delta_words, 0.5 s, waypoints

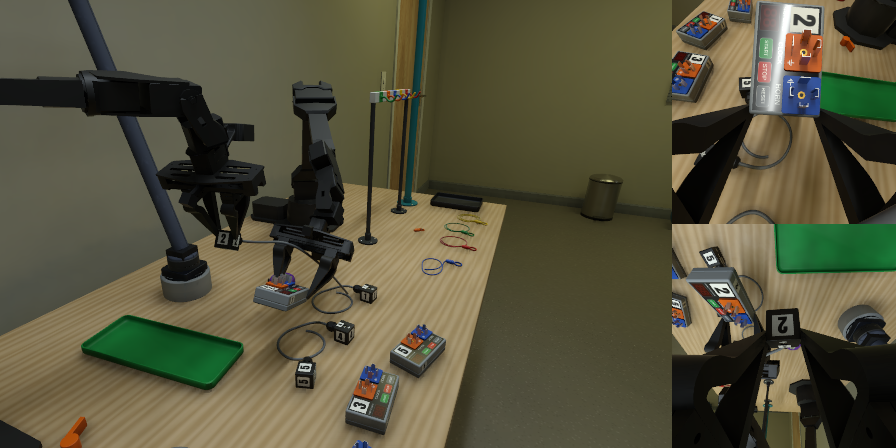R -164 222 542, 10 96 25, -96 2 29, 27. L -68 337 564, -30 63 -72, -95 -10 31, 54. Camera 440, 0 36 93, 100 -1 0

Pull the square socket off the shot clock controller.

R left 76 down 89 near 44 tipaway 19 ccw 5 tipright 3 close 4 L right 122 up 16 away 50 tipaway 26 cw 2 tipright 12 close 4
